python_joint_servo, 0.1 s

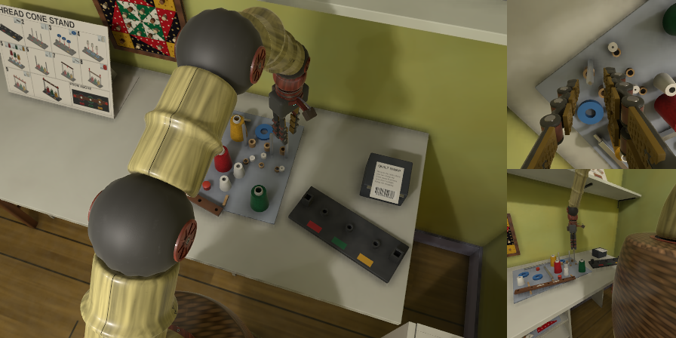R joints 29 43 25 73 0 39 -60, 621 -329 978, 0 0 -100, -51 86 0, 30. Torso joints 412. Base. Camera -16 -197 1931, 49 -2 -87, -13 -99 -4
arm.servo_j([0.510, 0.751, 0.429, 1.277, 0.004, 0.676, -1.053])
arm.gripper.move(0.030)
torso.move(0.412)
base.move(0.000, 0.000, 0.000)

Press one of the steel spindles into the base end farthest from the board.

arm.servo_j([0.509, 0.749, 0.430, 1.278, 0.004, 0.677, -1.052])
